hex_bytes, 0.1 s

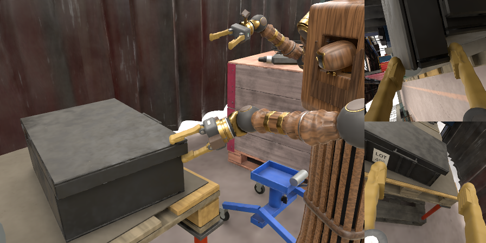R 151 151 1252, -82 25 -52, -57 -22 79, 100. L -23 384 770, -92 39 1, 38 89 26, 63. Camera 554, -2 37 93, 100 5 0

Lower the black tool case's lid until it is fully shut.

8008008008008008000007AE7C98467F48338136BD
